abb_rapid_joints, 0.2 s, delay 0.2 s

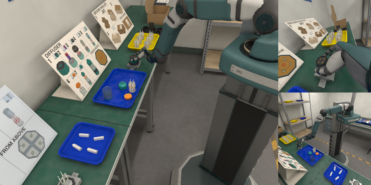R joints 104 93 65 -45 71, -78 -708 59, 39 -78 -49, -89 -45 1, 32, tips 20 14 125, 17 77 125, 7 45 63. Torso joints 833. Base. Camera 746 114 758, -55 -53 -65, -66 75 -5
MoveAbsJ [104.0,92.7,65.5,-45.4,71.0], vmax, fine, tool0;
g_MoveTo 32.1;
Set_thumb [20.0,14.1,124.7];
Set_index [17.2,77.2,125.4];
Set_middle [6.7,45.3,63.5];
Set_torso [832.6];
Set_base [0.0,0.0,0.0];

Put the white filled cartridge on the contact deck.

MoveAbsJ [104.4,83.8,80.0,-49.5,69.5], vmax, fine, tool0;
g_MoveTo 37.0;
Set_thumb [15.6,11.9,124.7];
Set_index [15.4,81.5,125.4];
Set_middle [6.2,43.9,73.2];
Set_base [-0.1,0.0,0.0];
